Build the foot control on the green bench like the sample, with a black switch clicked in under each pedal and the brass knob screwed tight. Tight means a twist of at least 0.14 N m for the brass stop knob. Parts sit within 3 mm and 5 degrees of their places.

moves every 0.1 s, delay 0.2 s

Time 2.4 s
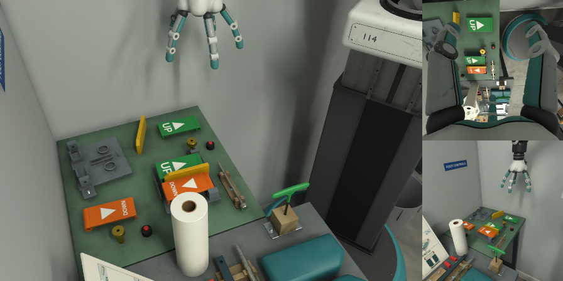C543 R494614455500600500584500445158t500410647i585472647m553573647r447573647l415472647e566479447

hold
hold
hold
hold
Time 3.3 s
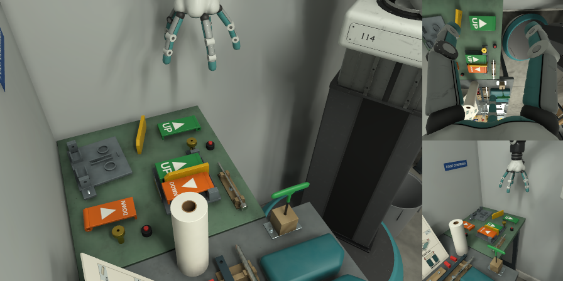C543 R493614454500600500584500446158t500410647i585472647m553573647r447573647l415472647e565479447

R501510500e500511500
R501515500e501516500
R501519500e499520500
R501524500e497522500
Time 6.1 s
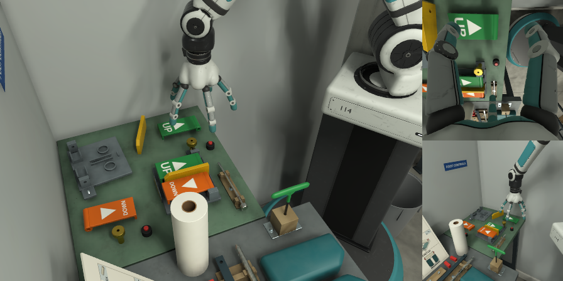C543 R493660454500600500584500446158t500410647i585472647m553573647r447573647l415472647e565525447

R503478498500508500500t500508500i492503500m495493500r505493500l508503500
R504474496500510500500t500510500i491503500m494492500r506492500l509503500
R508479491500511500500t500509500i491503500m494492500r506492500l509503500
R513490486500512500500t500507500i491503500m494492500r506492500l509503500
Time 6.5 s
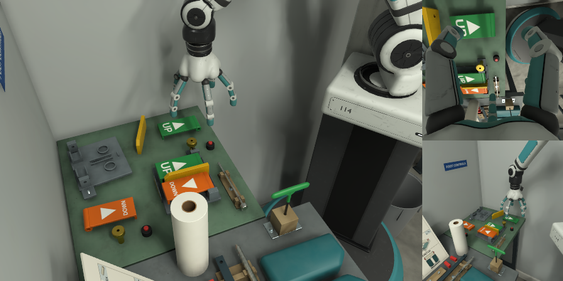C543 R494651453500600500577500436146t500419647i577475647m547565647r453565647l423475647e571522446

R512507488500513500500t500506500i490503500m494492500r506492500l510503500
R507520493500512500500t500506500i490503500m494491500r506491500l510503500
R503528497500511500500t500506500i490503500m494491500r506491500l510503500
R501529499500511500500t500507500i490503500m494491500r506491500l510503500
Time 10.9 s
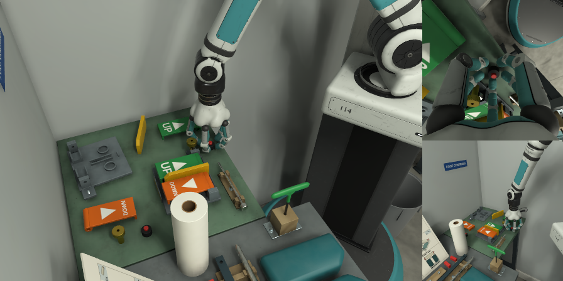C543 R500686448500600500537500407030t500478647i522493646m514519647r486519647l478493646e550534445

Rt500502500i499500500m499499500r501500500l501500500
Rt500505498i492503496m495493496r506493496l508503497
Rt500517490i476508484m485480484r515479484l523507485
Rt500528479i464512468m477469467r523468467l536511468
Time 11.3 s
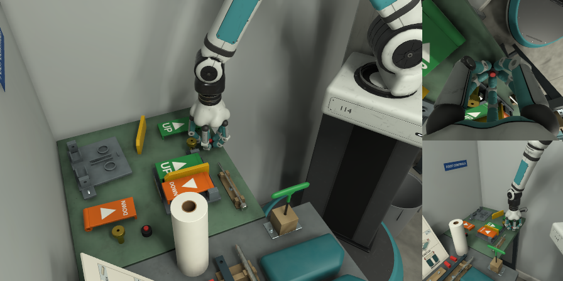C543 R500686448500600500537500407020t500482646i518494645m511515646r489515646l483494645e550534445

Ri464512467m477469467r522468466
Ri464512468m477470468r522469467
Ri465512469
hold
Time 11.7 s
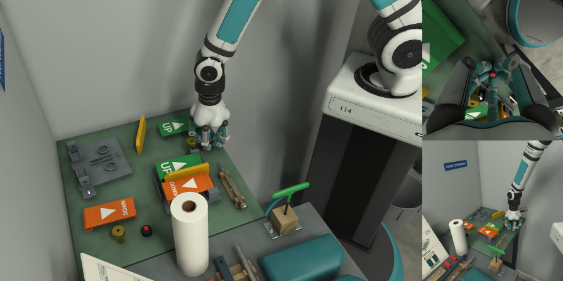C543 R500686448500600500537500407016t500484644i516495644m510513644r491513645l485495644e550534445

hold
R501491500
R500481500500501500500
R495470498500502499500
R487462495500503499500
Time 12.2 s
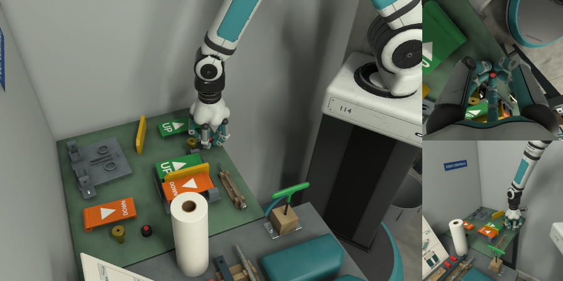C543 R500682448500600500536500407016t500484644i516495644m510513644r491513645l485495644e553532445

R475461491500505500500
R465466488500507500500
R456477485500508500500
R451488483500508500500
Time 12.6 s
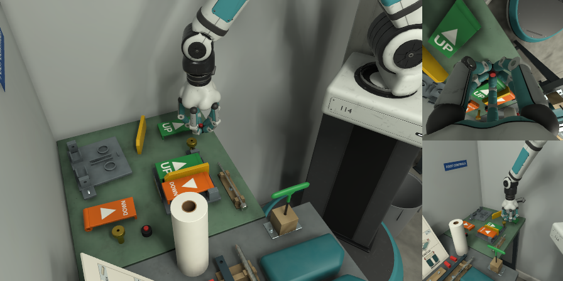C543 R489666444500600501529500404016t500484644i516495644m510513644r491513645l485495644e558529443

R449495483500508500500
R449498482500508501500
R450500482499508501500
R450501483499508501500
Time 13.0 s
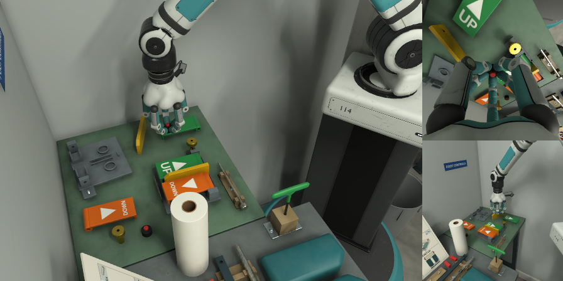C543 R467663436501600501517501401016t500484644i516495644m510513644r491513645l485495644e547537440

R451508484500508501500
R454516484500508501500
R462525486499508501500
R470531489499507501500
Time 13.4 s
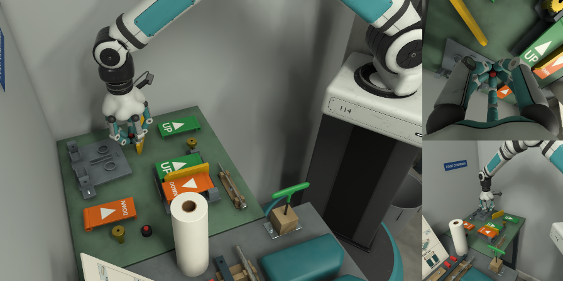C543 R445667428501600501504501400016t500484644i516495644m510513644r491513645l485495644e533554436

R479526493500505501500
R487517496500504501500
R494507498
hold
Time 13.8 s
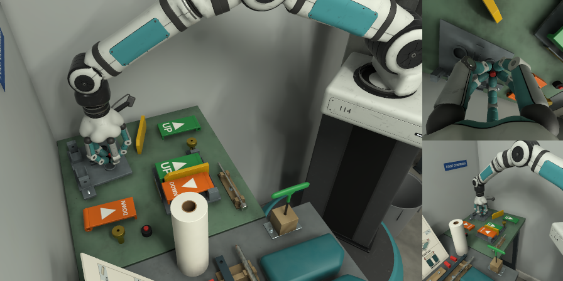C543 R434678424501600500496500400016t500484644i516495644m510513644r491513645l485495644e524569434

Ri465513470m477471469r521468467l535510470
R502499501500500501500
hold
hold
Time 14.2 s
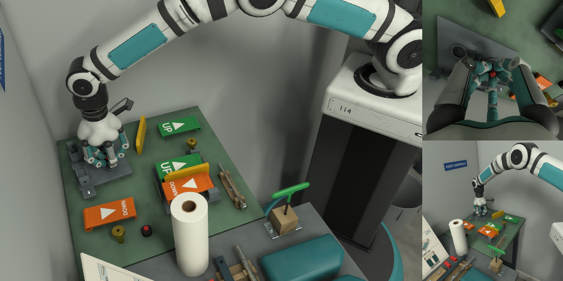C543 R434679424500600500495500400016t500484644i516495644m510513644r490513645l485495644e524569434

hold
hold
R501498500
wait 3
R501503501500500499500
R500507502501500498500
R500508502
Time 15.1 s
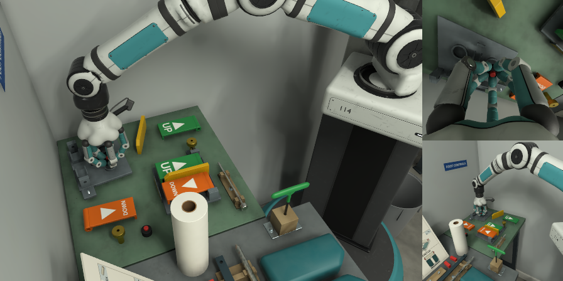C543 R434679424501600500495500400016t500484644i516495644m510513644r490513645l485495644e524570434

R501507501
R502508500
R502510500
R502510500
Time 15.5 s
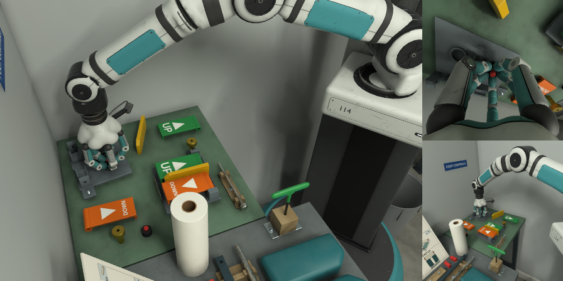C543 R433682425502600501495501400016t500484644i516495644m510513644r490513645l485495644e522573434

hold
Ri465511469m478470468r523470467l535511469
hold
R502507500t500525482i466511472m479471471r521471470l533511472
R502502500t500522484i469510475m481474475r519473474l530510475
R502497500t500517490i476508484m485480484r515480483l523507484
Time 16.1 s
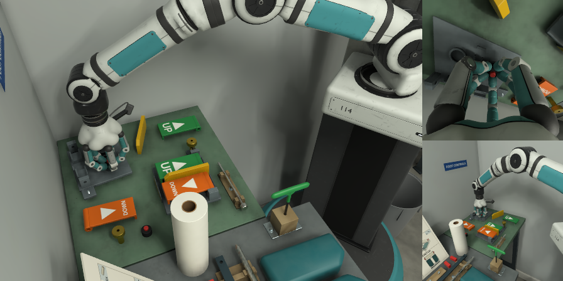C543 R433683425501600501495501400016t500484644i516495644m510513644r491513644l485495644e522574434

R502496500t500506497i491503495m494493495r506492495l509503495
Rt500500499i500501500m499500500r501500500l501500500
Rt500500499i500500499m500500499r500500499l500500499
Rt500500499i500500499m500500499r500500499l500500499
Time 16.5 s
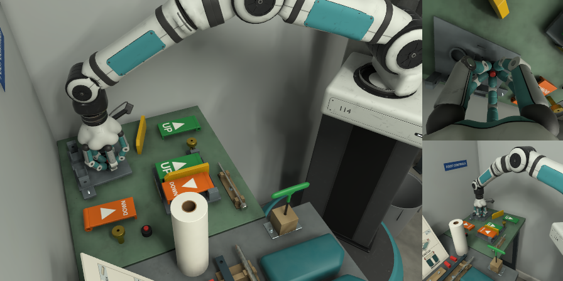C543 R433682425502600501495501400019t500482645i517494645m511514645r490514645l483495645e523573434

Ri500500499m500500499r500500499l500500499
R501497500t500500499
R502493500500500501500
R502490501499500502500t500499501i501500501l499500501
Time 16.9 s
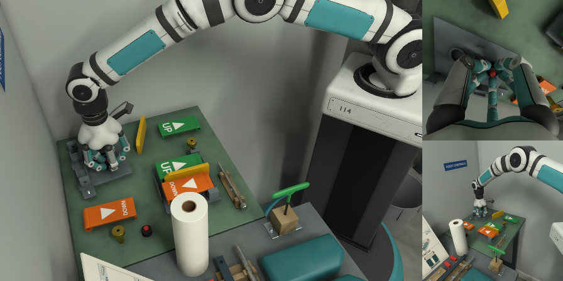C543 R433682424502600501495501400022t500481645i518494644m511515645r489515645l482494644e523573434

R502491501t500506498i491503496m494492496r506491495l509503496
R501493501t500514493i480507488m487483488r513483487l520506488
R501495500t500517490i476508484m485480484r515479484l524508484
Rt500513492i481506488m488485488r512484488l519506488
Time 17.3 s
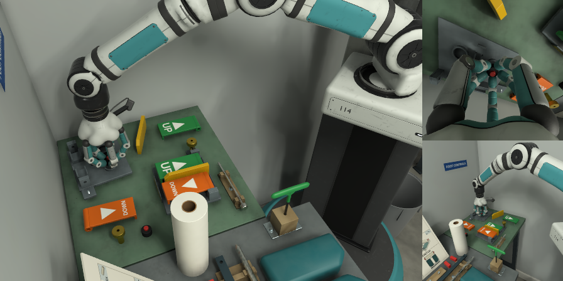C543 R434679425500600500495500400018t500482644i517494644m510513644r490513644l484495644e524569434

Rt500510494i486505491m491488491r509488491l514505491
Rt500512493i483506489m489486489r511486489l517506489
Rt500521486i471510477m482476478r518476477l528510477
R501500500t500525482i466511471m479472471r521471471l534511471
R501502500t500525482i466511471r521471470l534511471
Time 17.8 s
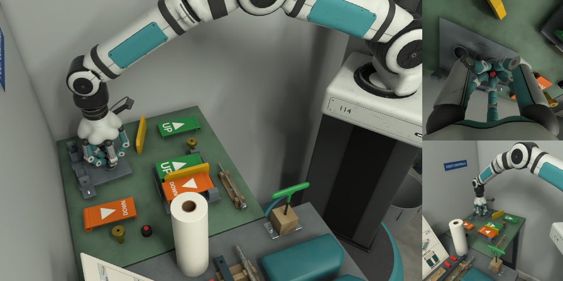C543 R434678425500600500495500400017t500482644i516494644m510513644r490513644l484495644e524569434

R501504500m479472471
R501506500l533511471
R501507501
R502507501
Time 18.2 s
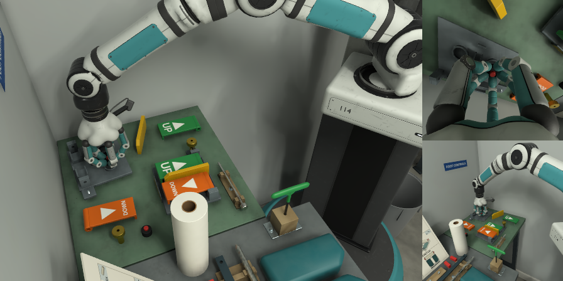C543 R434681424500600500495500400016t500483644i516494644m510513643r491512643l485495643e523571434

R502506500
R502501500
R502497500
R502500500
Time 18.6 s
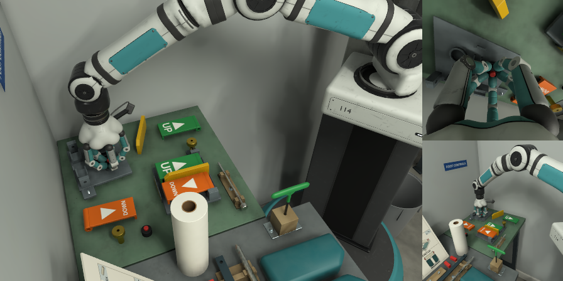C543 R433682424500600500495500400016t500483644i516494644m510513643r491513643l485495643e523571434

R502505501
hold
R502504500
hold
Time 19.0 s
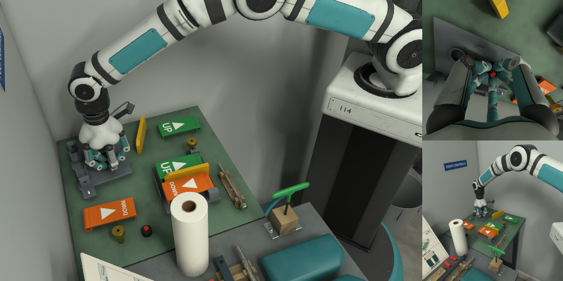C543 R433682425500600500495500400016t500483643i516494644m510513643r491513643l485495643e523572434

hold
R502501500t500513493i481507488m488484488r512484488l519506488
R502499501t500499500i499500500m500499500r500499500l501500500
R502498501i501500500m500501500r500501500l499500500
R502498501t500501499i499500499m499499499r501499499l501500499
R502495500t500501499i499500499m499499499r501499499l501500499
